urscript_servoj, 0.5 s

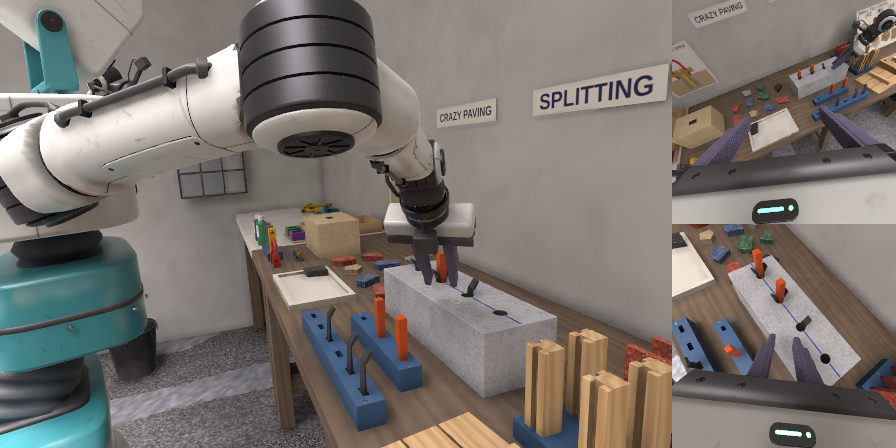R joints 110 61 -121 101 -87 38 7, 586 -264 162, 51 32 -80, 53 -85 -1, 32. L joints 29 79 33 138 -70 89 22, 348 256 433, 69 -42 -59, -55 -83 -5, 128. Torso joints 371. Base. Camera 71 -738 399, 53 83 -19, 83 -55 -7
servoj([1.9194, 1.0638, -2.1089, 1.7618, -1.5165, 0.6714, 0.1215]) # right
rq_move(191) # right
servoj([0.5143, 1.3749, 0.5777, 2.4106, -1.2220, 1.5454, 0.3898]) # left
rq_move(0) # left
set_torso([0.371])
set_base([0.000, 0.000, 0.0000])

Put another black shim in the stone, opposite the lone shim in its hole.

servoj([1.7093, 1.0426, -1.8003, 1.5218, -1.0656, 1.1533, -1.0007]) # right
